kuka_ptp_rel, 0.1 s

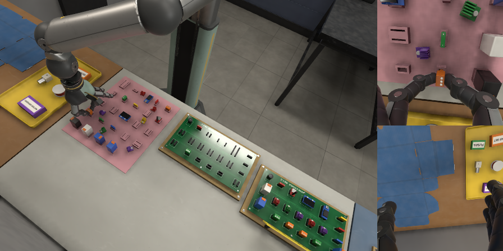R joints -33 137 23 90 -69 38 30, 536 -449 333, 0 0 -100, 0 100 0, 126, tips 0 -75 145, 23 74 147, 0 74 147, -23 74 147. L joints 85 -2 -113 61 -69 10 -23, 554 -17 31, -8 0 -100, 100 3 -8, 6, tips 0 13 144, 23 -94 136, 0 -10 146, -23 -94 136. Torso joints 776. Base. Camera 795 484 728, -51 -21 -84, -56 82 13

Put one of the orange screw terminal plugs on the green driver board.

L: PTP_REL {A1 0.83, A2 0.97, A3 0.60, A4 1.58, A5 -0.63, A6 -0.04, A7 0.39}
L: GRIP(0.0)
